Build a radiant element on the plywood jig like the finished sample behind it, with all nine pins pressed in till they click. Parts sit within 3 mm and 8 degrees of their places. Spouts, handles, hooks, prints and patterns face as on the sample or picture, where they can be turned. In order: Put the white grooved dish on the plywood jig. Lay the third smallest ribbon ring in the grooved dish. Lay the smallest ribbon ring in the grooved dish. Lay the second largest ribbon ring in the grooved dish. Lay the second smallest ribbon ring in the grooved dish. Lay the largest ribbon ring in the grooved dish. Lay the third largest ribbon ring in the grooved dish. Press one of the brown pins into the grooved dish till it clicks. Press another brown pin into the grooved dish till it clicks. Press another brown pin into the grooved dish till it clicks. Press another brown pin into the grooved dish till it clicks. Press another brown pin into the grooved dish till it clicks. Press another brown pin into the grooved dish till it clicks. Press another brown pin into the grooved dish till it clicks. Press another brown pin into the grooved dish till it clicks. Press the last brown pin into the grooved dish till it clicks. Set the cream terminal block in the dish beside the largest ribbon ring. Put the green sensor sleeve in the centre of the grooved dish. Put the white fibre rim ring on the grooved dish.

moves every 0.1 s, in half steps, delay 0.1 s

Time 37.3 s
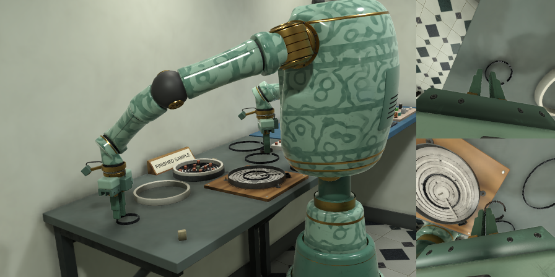C514 R544617668500600500500500600005e601561715 L425632569500600500538500593016e473536534

R478500462500540500500
R480500462500538500500
R478500462500538502500
R478498460500540502500
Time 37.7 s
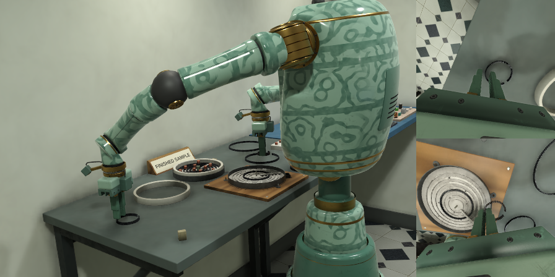C514 R539617660500600500529500596005e592564711 L425632569500600500538500593016e473536534

R478498460500540500500
R478500462500538500500
R478500462500538500500
R480500462500540502500e468514470
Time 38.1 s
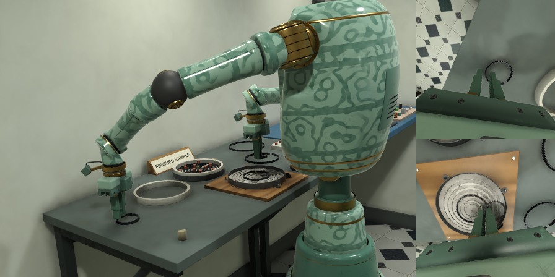C514 R534617652500600500556500583005e584567706 L425632569500600500538500593016e473536534

R480502460500540502500e470516468
R480506460500540500500e472514468
R480514464500536500500
R482524470500530502500
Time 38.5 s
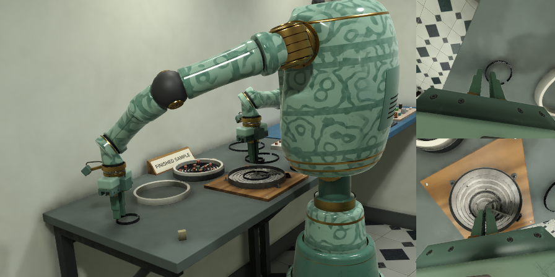C514 R529618643500600500578500563005e577569699 L425632569500600500538500593016e473536533

R490534480500520502500
R496540488500512500500
R500528496
R500510498500502502500
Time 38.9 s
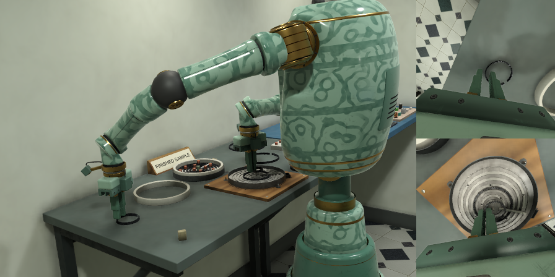C514 R527626639500600500585500552005e576573693 L425632569500600500538500593016e473536534

R500500500
hold
hold
hold
R500508500
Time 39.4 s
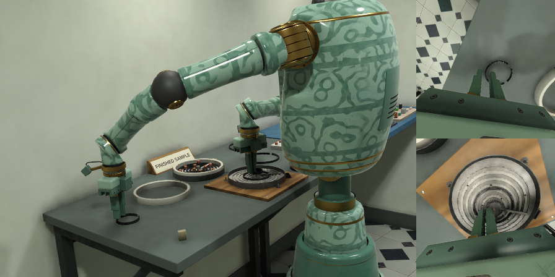C514 R527626639499600500586501552005e577574693 L425632569500600500538500593016e473536534

R500518498502498500500
R500522498
R500518500
R502510500
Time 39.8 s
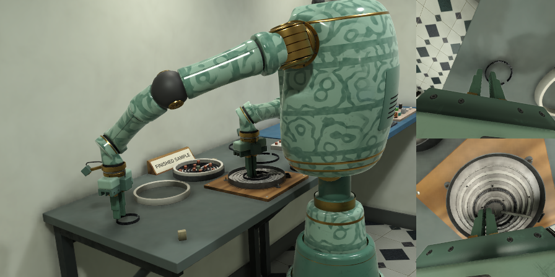C514 R526630639499600501585500552005e577575692 L425632569500600500538500593016e473536534

hold
hold
R502502500500500500510
R502502500500500500505
hold
